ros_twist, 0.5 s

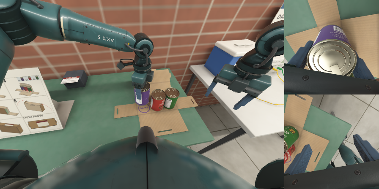R 352 -290 1000, -1 -2 -100, -63 -77 2, 87. L 435 14 949, 0 0 -100, 95 -31 0, 74. Base. Head 2 48. Camera 108 3 1285, 67 2 -74, 3 -100 0

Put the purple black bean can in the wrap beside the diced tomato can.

right_twist: {linear: {x: 0.000, y: 0.000, z: 0.000}, angular: {x: 0.00, y: 0.00, z: 0.00}}
right_gripper: {position: 0.087}
left_twist: {linear: {x: 0.003, y: -0.021, z: -0.114}, angular: {x: 0.00, y: 0.00, z: -0.02}}
left_gripper: {position: 0.060}
cmd_vel: {linear: {x: 0.000, y: 0.000}, angular: {z: 0.000}}
head: {pan: 0.00, tilt: 0.00}
